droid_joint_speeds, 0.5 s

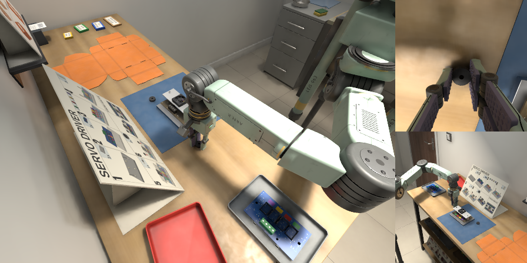R joints -30 98 85 113 80 92 -95, 630 -204 18, 0 0 -100, 21 -98 0, 23. Torso joints 618. Base. Camera 870 101 564, -38 -50 -78, -80 60 1

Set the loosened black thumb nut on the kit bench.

[0.00, 0.00, 0.00, 0.00, 0.00, 0.00, -0.01, 0.70, 0.000, 0.000, 0.000, 0.000]
